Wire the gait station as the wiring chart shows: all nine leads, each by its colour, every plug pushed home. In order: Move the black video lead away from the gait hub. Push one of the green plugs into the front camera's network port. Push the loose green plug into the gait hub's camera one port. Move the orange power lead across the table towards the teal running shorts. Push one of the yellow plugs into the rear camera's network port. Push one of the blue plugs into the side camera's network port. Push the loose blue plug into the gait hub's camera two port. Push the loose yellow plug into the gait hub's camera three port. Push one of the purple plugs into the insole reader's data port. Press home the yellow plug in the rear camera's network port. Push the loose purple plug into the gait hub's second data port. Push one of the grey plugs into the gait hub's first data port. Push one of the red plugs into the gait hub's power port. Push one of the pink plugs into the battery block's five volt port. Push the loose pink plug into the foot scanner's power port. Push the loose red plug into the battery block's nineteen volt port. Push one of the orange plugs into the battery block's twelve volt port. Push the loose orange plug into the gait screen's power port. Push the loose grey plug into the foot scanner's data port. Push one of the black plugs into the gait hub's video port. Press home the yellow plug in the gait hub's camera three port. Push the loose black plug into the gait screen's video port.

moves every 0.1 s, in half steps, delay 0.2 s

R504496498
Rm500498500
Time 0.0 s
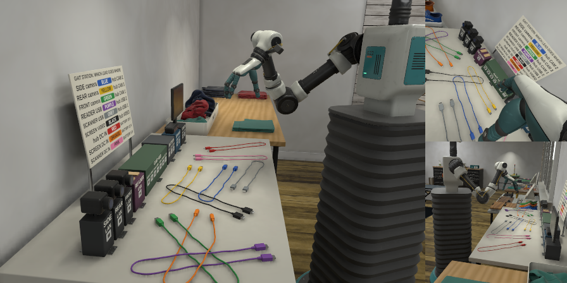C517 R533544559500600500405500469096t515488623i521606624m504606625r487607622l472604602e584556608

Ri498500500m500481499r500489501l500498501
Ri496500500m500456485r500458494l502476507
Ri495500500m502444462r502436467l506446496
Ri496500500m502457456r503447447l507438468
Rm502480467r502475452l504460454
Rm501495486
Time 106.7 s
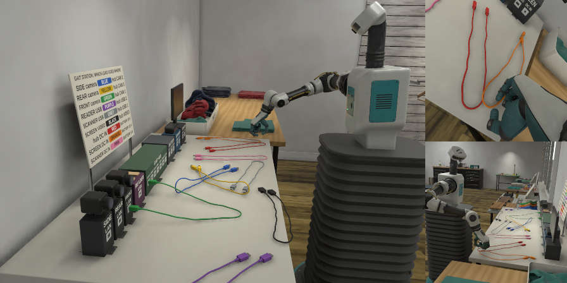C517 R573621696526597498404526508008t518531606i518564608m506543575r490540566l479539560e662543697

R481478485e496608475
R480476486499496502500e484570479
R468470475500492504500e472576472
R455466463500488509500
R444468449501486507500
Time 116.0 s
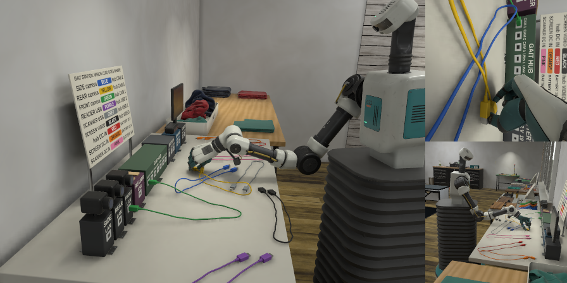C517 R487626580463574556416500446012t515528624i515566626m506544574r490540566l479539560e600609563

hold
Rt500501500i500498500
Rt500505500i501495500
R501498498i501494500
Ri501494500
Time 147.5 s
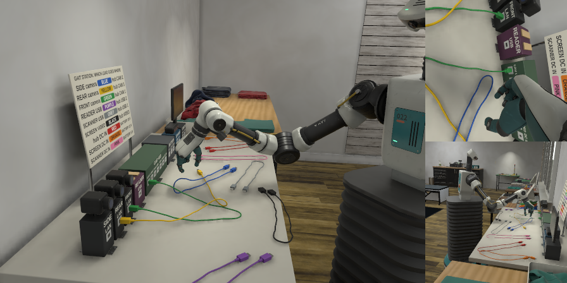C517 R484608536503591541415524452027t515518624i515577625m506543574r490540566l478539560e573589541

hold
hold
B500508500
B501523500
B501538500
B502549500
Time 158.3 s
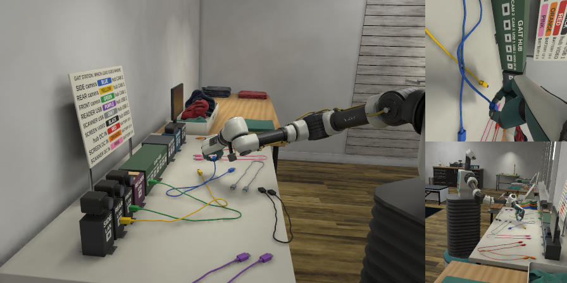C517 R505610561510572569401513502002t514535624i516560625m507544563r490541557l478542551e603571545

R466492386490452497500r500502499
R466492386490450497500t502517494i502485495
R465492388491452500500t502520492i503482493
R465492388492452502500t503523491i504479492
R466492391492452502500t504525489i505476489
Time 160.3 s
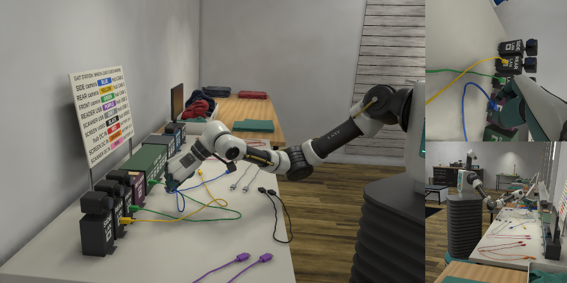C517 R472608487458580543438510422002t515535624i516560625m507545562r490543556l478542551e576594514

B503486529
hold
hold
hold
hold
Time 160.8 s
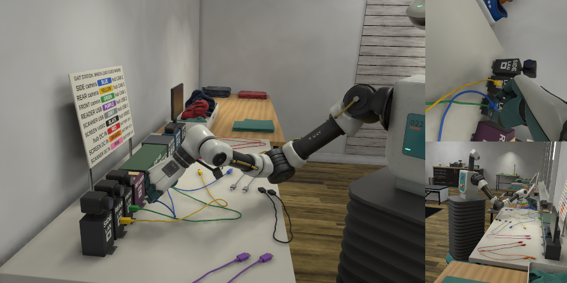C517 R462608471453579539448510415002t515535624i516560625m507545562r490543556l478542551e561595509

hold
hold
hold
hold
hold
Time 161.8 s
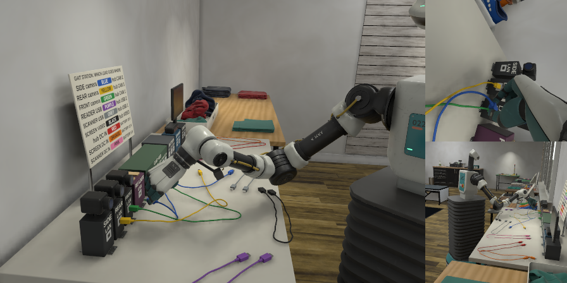C517 R462608466451580536451509413002t515535624i516560625m507545562r490543556l478542551e561595507

R493512390494462510500t501515495i502486495
R489514399494464510500t502518494i502483493
R475520426494470510500t504521492i504480492
R464526454495476509500t504523490i504477490
R459520483497486505500t504526488i504475488
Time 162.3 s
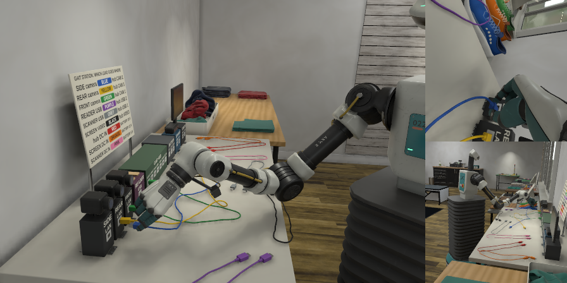C517 R459612438437576515480502402002t514536624i516560625m507545562r490543556l478542551e561599487

R463508500498494503500t505528487i501472486
R479498504499498502500t508526488i499472485
R494496503t511523490i501475488
Rt512516494i502483493
Rt511512497i501488496
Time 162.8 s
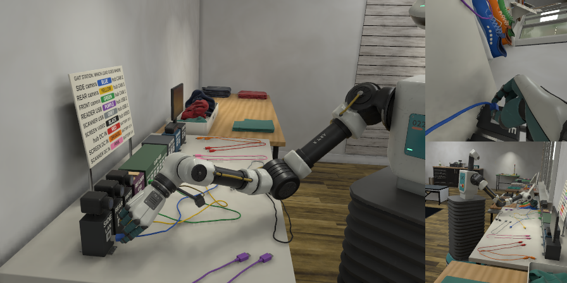C517 R450617434434574508489500401000t510537623i517559625m507545562r490543556l478542551e556595481

hold
Rt504513496
Rt501514495
hold
hold
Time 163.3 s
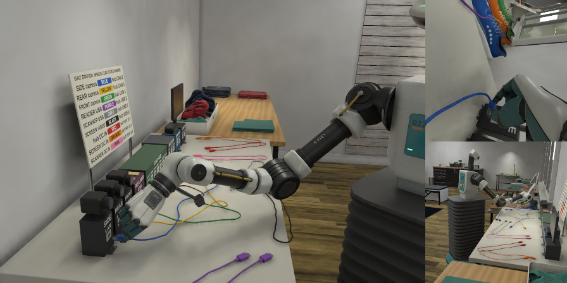C517 R450617435434574508489500401002t518535624i516560625m507545562r490543556l478542551e556595481

hold
hold
hold
R503496502492506502500t500513496
R504498505484510504500
R502500508481514505500
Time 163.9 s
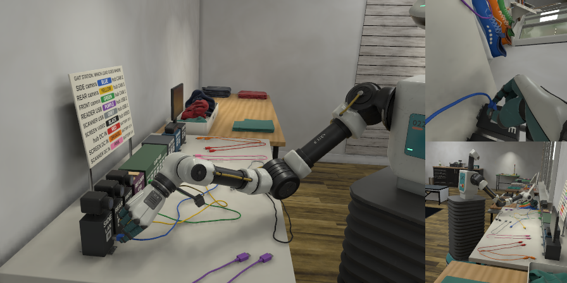C517 R450617435434574508489500401002t518535624i516560625m507545562r490543556l478542551e556595481

R498498508483514506500
R495496504
R493496501
hold
R500496500
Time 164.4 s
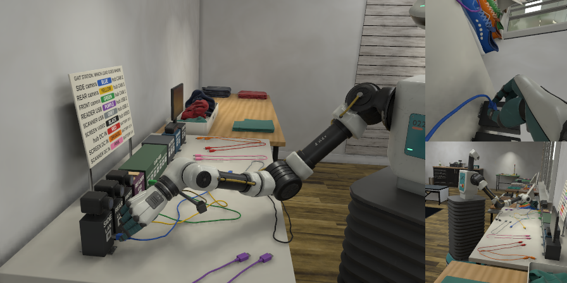C517 R449617436432573504479486403002t517535624i516560625m507545562r490543556l478542551e559598485

hold
hold
hold
hold
hold
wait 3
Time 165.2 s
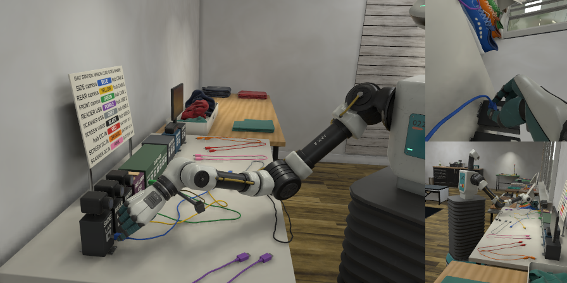C517 R448617436431573504479486403002t516535624i516560625m507545562r490543556l478542551e558597484

hold
hold
Rt500513495
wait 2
R504494498506492501500
R502494497515486502500
R502492497521482500500
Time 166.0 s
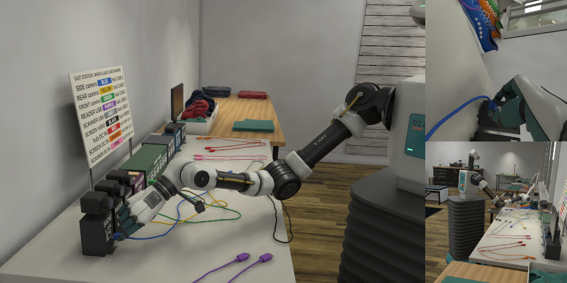C517 R448617436431573504479486403002t515535624i516560625m507545562r490543556l478542551e558597484

R503494495519482499500
R502494497512488500500
hold
hold
hold
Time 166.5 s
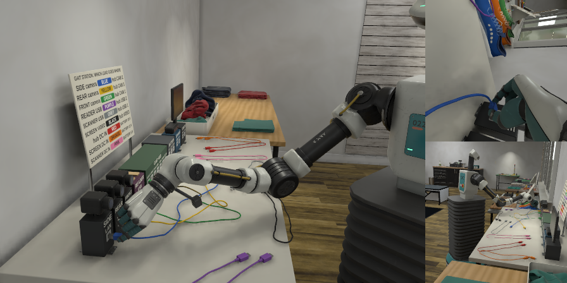C517 R448616435430572505493500400002t515535624i516560625m507545562r490543556l478542551e555594482

R501498503
R498498503t503513496
R495498504
R491496504
Rt502516495i502484494
R494494503t501519493i502482492
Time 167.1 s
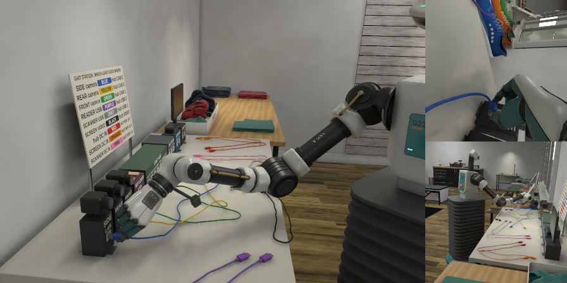C517 R447617436431572505493500400002t516535624i516560625m507545562r490543556l478542551e555594482

Rt500522492i503479491
Rt500523490i504478490
Rt500526489i505476489
Rt500527488i505474488
R507496499i504474487
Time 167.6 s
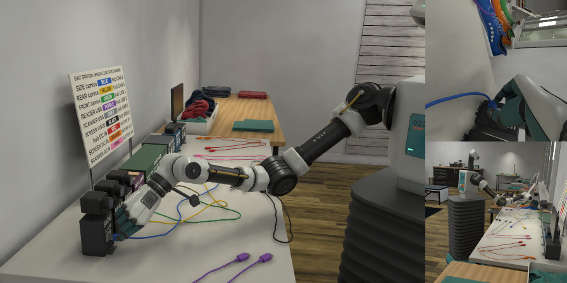C517 R447617436431572505493500400000t518537624i516558624m507545562r490543556l478542551e554593481

R517496498i505473487
R517496498t501525489i505474487
R513494498t501517493i502481491
Rt502509497i501488495l500500499
hold
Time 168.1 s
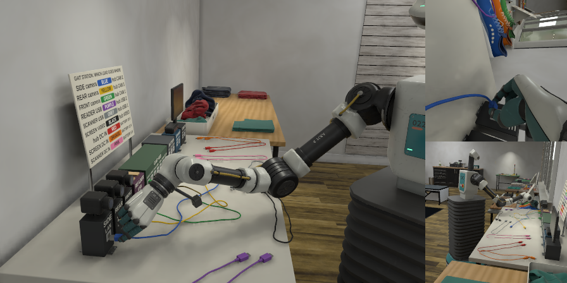C517 R448617436431572505493500400000t515538623i517559625m507545562r490543556l478542551e556594483

Ri502488496
hold
hold
R500496500
hold
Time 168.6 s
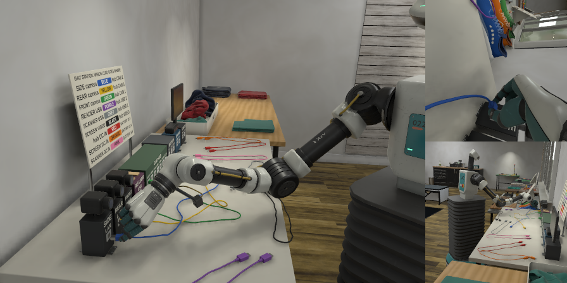C517 R449617436431572505493500400000t516536624i516559625m507545562r490543556l478542550e556595483

hold
hold
hold
hold
hold
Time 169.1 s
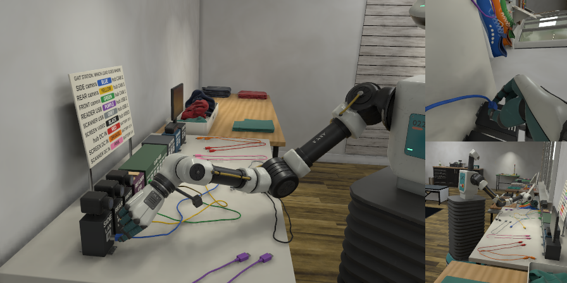C517 R449617436431572505493500400001t516536624i516559625m507545562r490543556l478542550e556594483

hold
R503496499t499512496l500500501
hold
R503496499499506502500
R504494498497514501500
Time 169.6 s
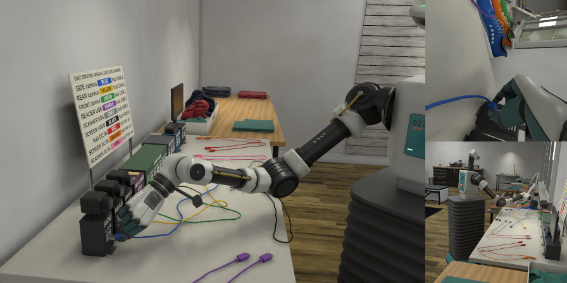C517 R449617436431572505493500400002t516535624i516560625m507545562r490543556l478542550e556594483

R502494497497518498500
R499494497497518498500t502513496l501500500
R496496500496514500500
R496496500
R497496501
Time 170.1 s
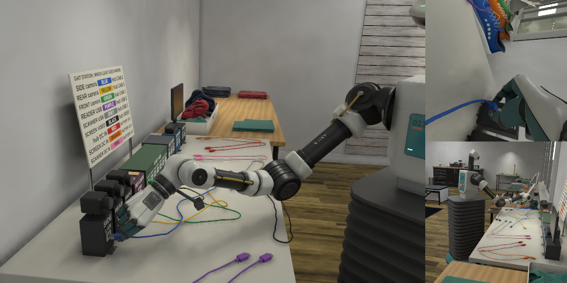C517 R448617436432573511482498402002t514535624i516560625m507545562r490543556l478542551e557596480

hold
hold
hold
hold
hold
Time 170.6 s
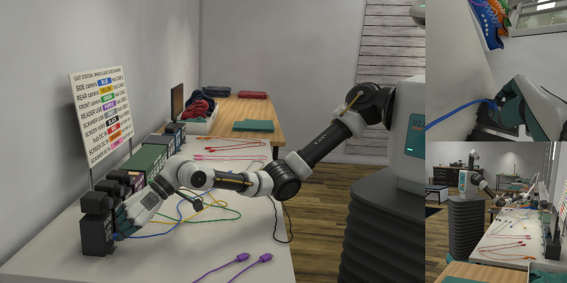C517 R447617436432573512479497402001t515536624i516559625m507545562r490543556l478542551e557595479

hold
hold
hold
hold
hold
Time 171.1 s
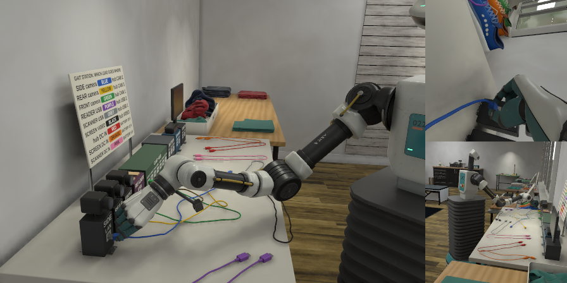C517 R447617436432573512479497402001t515536624i516559625m507545562r490543556l478542551e557595479

hold
hold
hold
hold
hold
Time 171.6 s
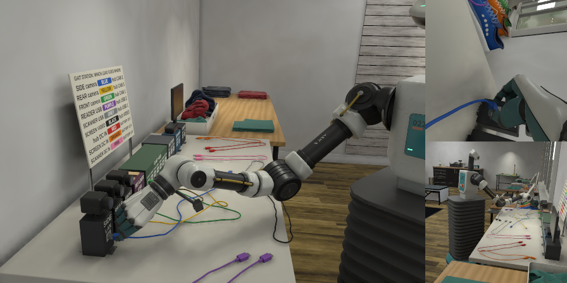C517 R447617436432573512479497402001t515536624i516559625m507545562r490543556l478542551e557595479

hold
hold
hold
hold
R502496501
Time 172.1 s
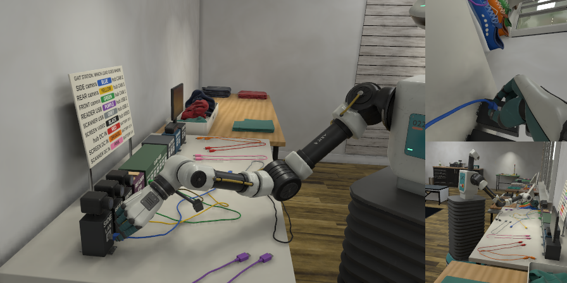C517 R447617436432573512479497402002t515536624i516560625m507545562r490543556l478542551e557595479

R498496503
R494496503
R491494504t501513496i502486495
R494494503t502516494i503484493
Rt502520492i503482492
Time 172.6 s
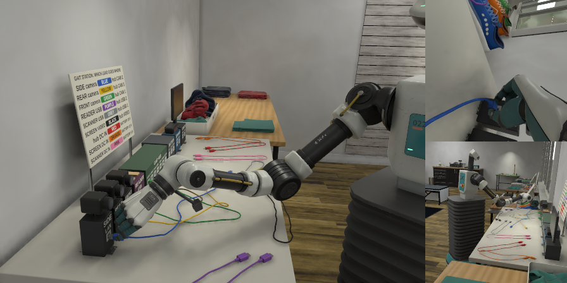C517 R447617436432573512479497402000t515536624i516558625m507545562r490543556l478542551e556595479

Rt503524490i504479491
Rt503527488i504477489
Rt504530487i505475488
R506496501
R517496498
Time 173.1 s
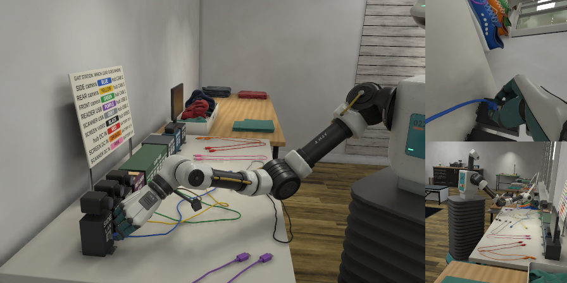C517 R446617436433573512479497402001t515535624i516558624m507545562r490543556l478542551e556594479

R517496498t505530486
R510494499t505523491i504481492
Rt504515495i502488496
Rt503513496i500488496
Rt504513496i497488495
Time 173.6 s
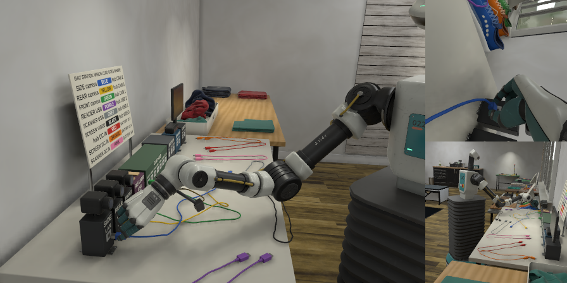C517 R448617436432573512479497402001t514535624i517559625m507545562r490543556l478542551e557596480

hold
hold
hold
R503496499492508502500
R503494499481516505500
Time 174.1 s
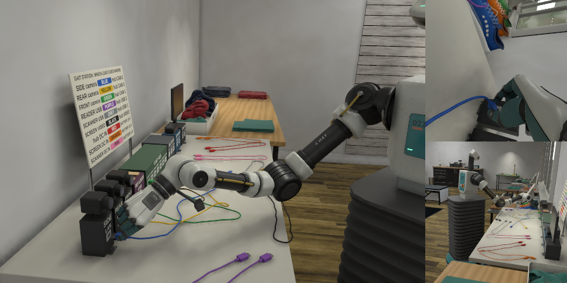C517 R448617436432573512479497402002t516535624i516560625m507545562r490543556l478542551e557596480

R503494499475520507500
R500494500477520508500
R497496501485514505500
R497496501
hold
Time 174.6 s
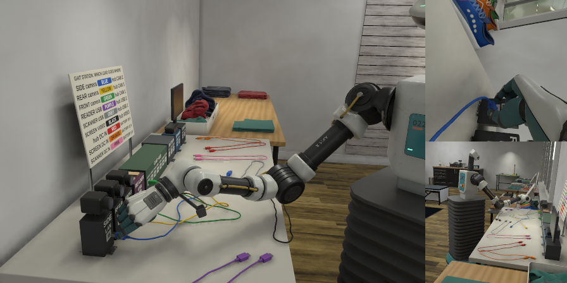C517 R448616436431572510467481407002t516535624i516559625m507545562r490543556l478542551e561599482

R502496501502500501500
Rt501514496
hold
R503494499503498499500
R502494497511490497500
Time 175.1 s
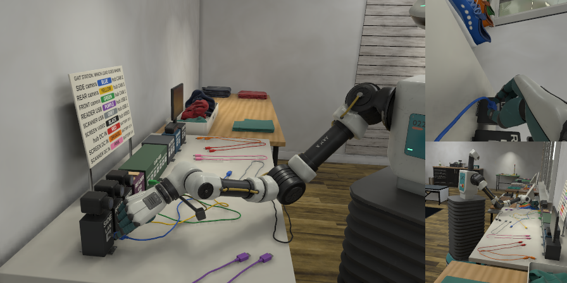C517 R447616436430571510465479409002t516535625i516559625m507545562r490543556l478542551e561599482

R502494497519482495500
R502494497523478492500
R502494497522478494500
R502492497514486496500t500515494i502486495
Rt500514495i502488496
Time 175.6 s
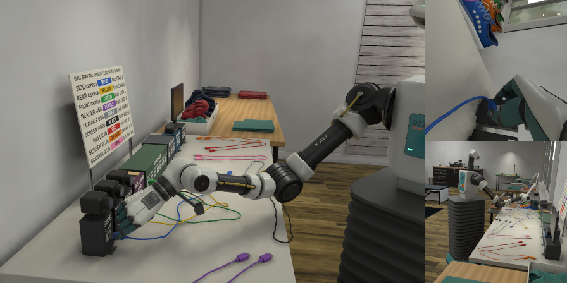C517 R447616436432572511475491404002t516535625i516560625m507545562r490543556l478542551e558596480

hold
hold
R501498503500500500500
R498500503
R494498503
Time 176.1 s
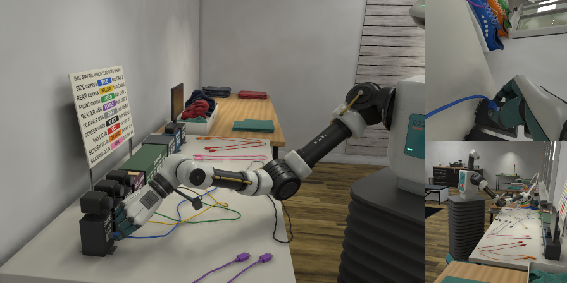C517 R447616436432573512481497402002t515535624i516560625m507545562r490543556l478542551e556595479

R492496502
R494494503
Rt501516494i502484494
Rt502519493i503481493
Rt502522492i504478491
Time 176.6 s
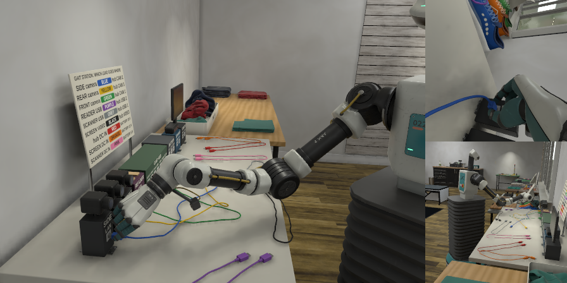C517 R445616436433573511481497402002t516535624i516560625m507545562r490543556l478542551e555593479

Rt503528488i506472487
R499498502500498500500t503535482i504466481
R501500503500494500500t502536481i501466480
R493498508502494501500t504536481i506465480
R486496508502494501500
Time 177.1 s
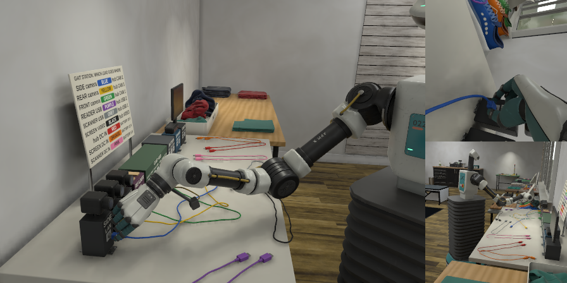C517 R445616436433573511481497402001t516536624i517559625m507545562r490543556l478542551e555593479

R483496509
R481496510499496502500
R481496510
R481498510502496501500
R482498511502494501500
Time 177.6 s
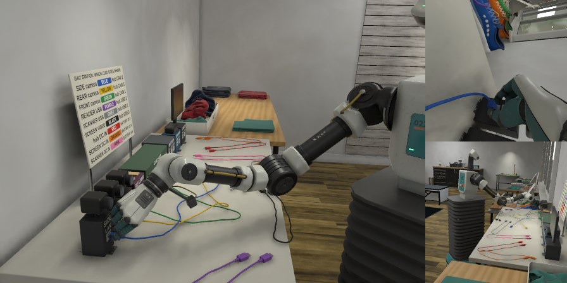C517 R443616437432573507486497401001t517536624i516559625m507545562r490543556l478542551e553591479

R481496512501492503500
hold
R481498512
hold
hold
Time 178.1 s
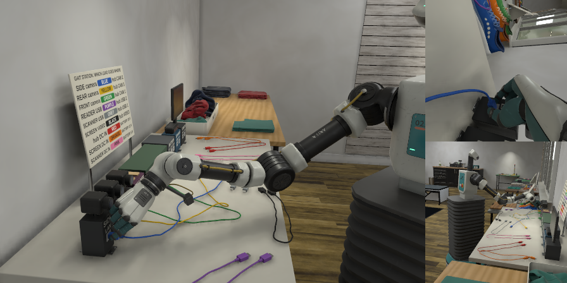C517 R443616437432573503493497400000t518537624i516560625m507545562r490543556l478542551e551588480

R499496506
R512496502
R512496500
R511494501500500500500
hold
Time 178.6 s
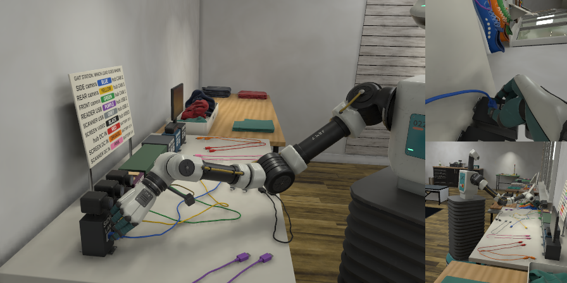C517 R443617437431573504492497400000t516538623i516561625m507545562r490543556l478542551e552591481

hold
R505494499t504527488i506472487
R504494498t501510497i501490497
Rt500499500i500501500
R505492499t500497500i500503500
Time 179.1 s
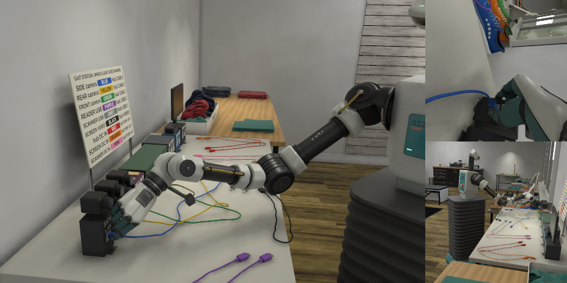C517 R444616437431573503492497400001t516537624i515561625m507545562r490543556l478542551e552591482

R505490499t500496500i500505500
R510488499t500492500i500505500m500499505r500498504l500498503
R517478498501502498500i500503500m500499504l500499503
R528466500504506498500i499500500m500499509r500498507l501498506
R546454503507514495500t500499500i500498500m499500507r500500504l500499503
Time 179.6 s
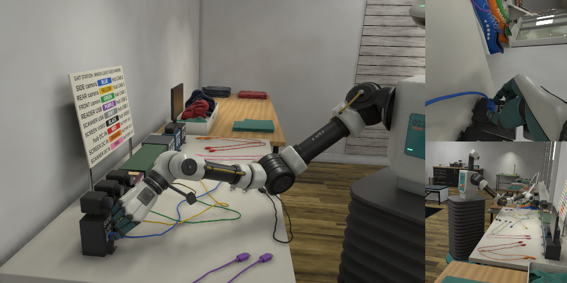C517 R445614437432573504492498400011t516529624i515567626m507544566r490542559l478541553e553591482

R563452511509524492500r500500502
R570464531510532490500i500499500r500500502l500500502
R570484551510534490500m500500502
R563498559510528490500r500500502
R551500552508520493500r500500502l501500502
